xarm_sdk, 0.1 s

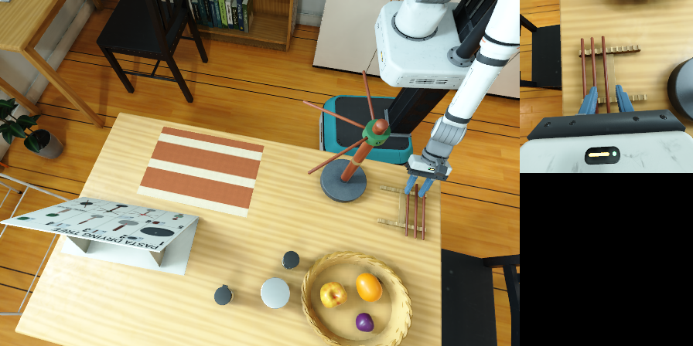R 86 609 813, 8 51 -86, 99 -16 0, 34. Base. Camera 552 942 1719, 4 -38 -93, -100 -6 -2
arm.set_servo_cartesian([86.2, 609.2, 813.1, -179.9, -31.2, 80.6])
arm.set_gripper_position(261)
base.move(0.0, 0.0, 0.0)

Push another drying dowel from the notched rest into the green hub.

arm.set_servo_cartesian([87.8, 618.7, 796.6, -179.9, -31.1, 80.7])
arm.set_gripper_position(142)
